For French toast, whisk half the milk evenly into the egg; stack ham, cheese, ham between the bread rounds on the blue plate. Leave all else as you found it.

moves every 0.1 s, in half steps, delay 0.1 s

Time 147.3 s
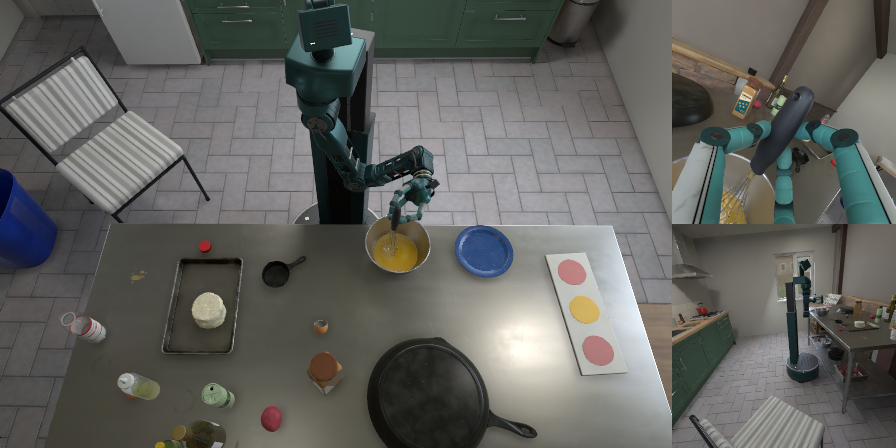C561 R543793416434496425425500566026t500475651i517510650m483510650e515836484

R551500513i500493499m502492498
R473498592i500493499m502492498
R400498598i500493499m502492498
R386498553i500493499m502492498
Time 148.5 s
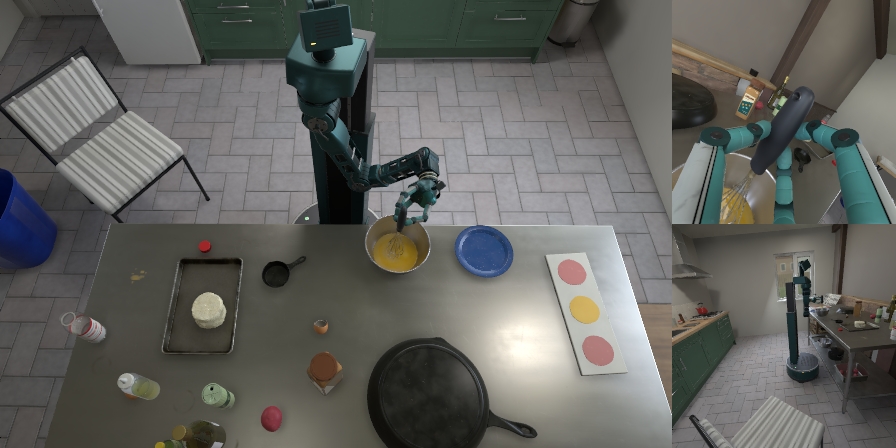C561 R545793418434496425425500566026t500475651i517510650m483510650e518834483

R508502498i500493499m502492498
Ri500493499m502492498
Ri500493499m502492498
Ri500493499m502492498
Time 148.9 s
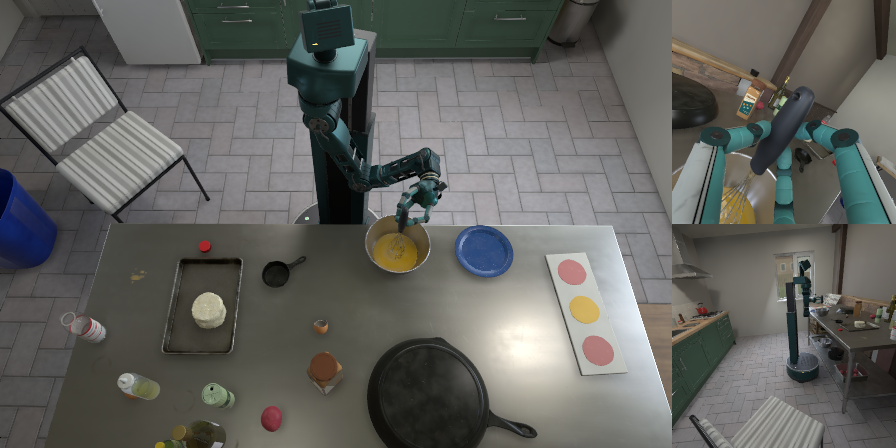C561 R546793418434496425425500566026t500475651i517510650m483510650e518834483

R500500500i500493499m502492498
Ri500493499m502492498
Ri500493499m502492498
Ri500493498m502492498
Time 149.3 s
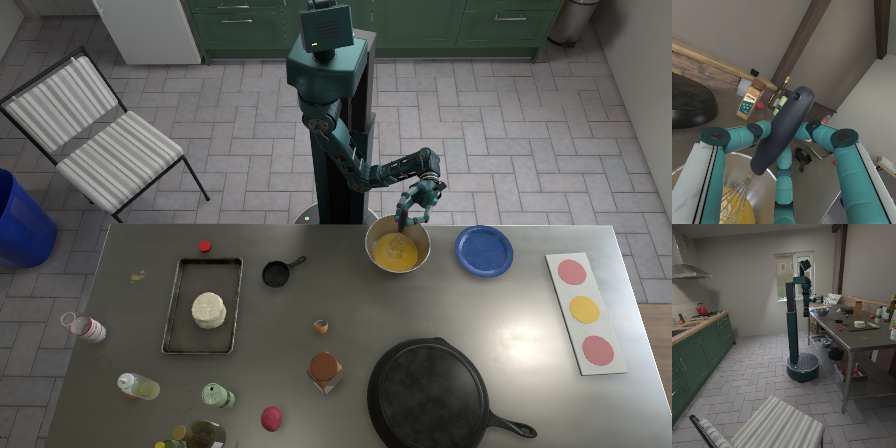C561 R546793418434496425425500566026t500475651i517510650m483510650e518834483

Ri500493498m502492498
Ri500493499m502492498
R533500493i500493499m502492498
R586500481i500493499m502492498
